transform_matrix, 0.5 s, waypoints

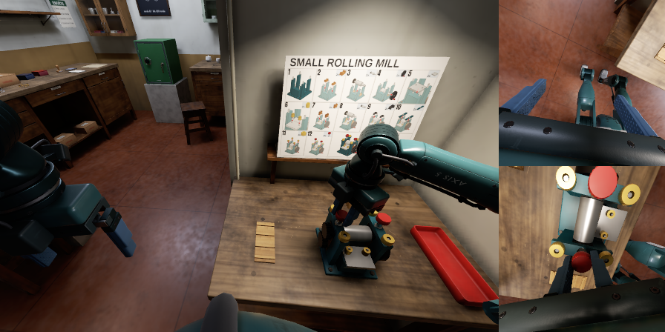R 377 -276 167, 0 0 -100, -97 -24 0, 28. L 289 221 270, -1 0 -100, 0 -100 0, 110. Base. Camera 115 -10 552, 78 -9 -61, -12 -99 0
right matrix: 0.238 -0.971 0.000 0.377 -0.971 -0.238 0.003 -0.276 -0.003 0.000 -1.000 0.167; gripper: 0.028
left matrix: 1.000 0.000 -0.005 0.289 0.000 -1.000 -0.004 0.221 -0.005 0.004 -1.000 0.270; gripper: 0.110
base: 0.000 0.000 0.000

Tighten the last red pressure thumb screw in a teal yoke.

right matrix: -0.358 -0.934 -0.001 0.377 -0.934 0.358 -0.007 -0.277 0.007 -0.001 -1.000 0.167; gripper: 0.000
left matrix: 1.000 0.000 -0.006 0.290 0.000 -1.000 -0.004 0.221 -0.006 0.004 -1.000 0.270
